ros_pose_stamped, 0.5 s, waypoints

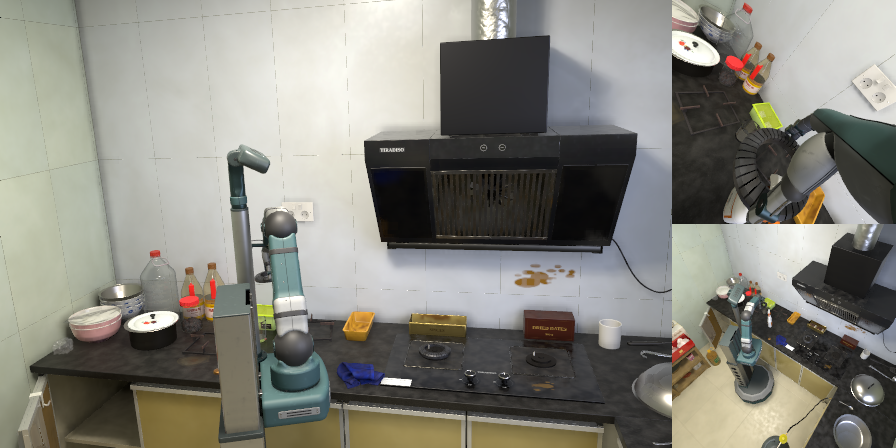R 16 598 365, 0 0 -100, -5 100 0, 96, tips 16 -18 121, 21 108 123, 4 109 124. Base. Camera -9 -1489 1041, 13 96 -23, 99 -15 -5
pose: {position: {x: 0.0163, y: 0.5978, z: 0.3647}, orientation: {x: 0.023, y: -1.000, z: -0.001, w: 0.001}}
gripper: {position: 0.0960}
thumb: {thumb_x: 0.0159, thumb_y: -0.0176, thumb_z: 0.1208}
index: {index_x: 0.0211, index_y: 0.1083, index_z: 0.1231}
middle: {middle_x: 0.0038, middle_y: 0.1094, middle_z: 0.1239}
base: {forward: 0.0000, left: 0.0000, turn_left: 0.000}

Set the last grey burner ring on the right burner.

pose: {position: {x: 0.0183, y: 0.5984, z: 0.3647}, orientation: {x: 0.023, y: -1.000, z: -0.001, w: 0.001}}
gripper: {position: 0.0445}
thumb: {thumb_x: 0.0158, thumb_y: 0.0149, thumb_z: 0.1256}
index: {index_x: 0.0206, index_y: 0.0849, index_z: 0.1253}
middle: {middle_x: 0.0043, middle_y: 0.0871, middle_z: 0.1253}
base: {forward: -0.0001, left: 0.0000, turn_left: 0.001}
